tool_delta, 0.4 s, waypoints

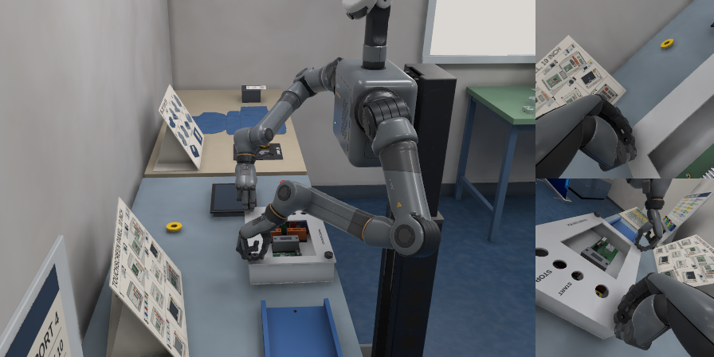R -56 836 1656, -1 100 2, -4 2 -100, 15, tips 16 31 123, 25 65 124, 6 60 123, -13 41 60. L -32 835 1346, 2 100 -1, 100 -2 -4, 16, tips 17 -30 123, 25 -63 125, 6 -61 124, -13 -41 63. Base. Camera 928, 0 41 91, 100 -1 0

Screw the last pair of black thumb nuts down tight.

R502503500499501585485t503511497i499492498m500498499r500501498 L501499499501500587485t500491497i500506498m500504498r500500496 B500500500
